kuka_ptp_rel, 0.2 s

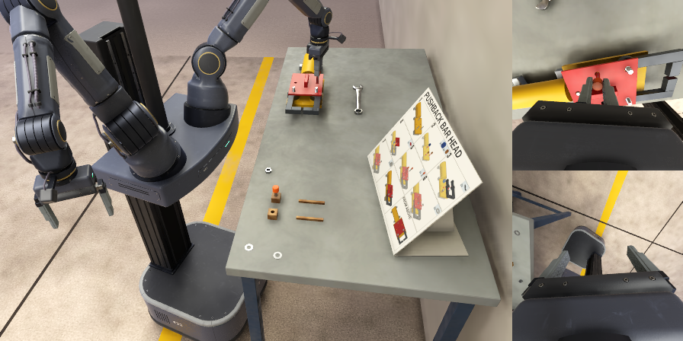R joints 26 -27 -35 126 -29 61 0, 98 -450 1075, 0 0 -100, -76 -65 0, 110. L joints 30 33 -40 87 15 48 -70, 303 606 944, 0 0 -100, -1 -100 0, 18. Torso joints 591. Base. Camera 750 -823 1712, -36 67 -65, 90 42 -7

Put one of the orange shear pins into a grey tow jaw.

L: PTP_REL {A1 0.29, A2 0.37, A3 0.22, A4 0.00, A5 0.22, A6 -0.37, A7 -0.16}
L: GRIP(0.0)
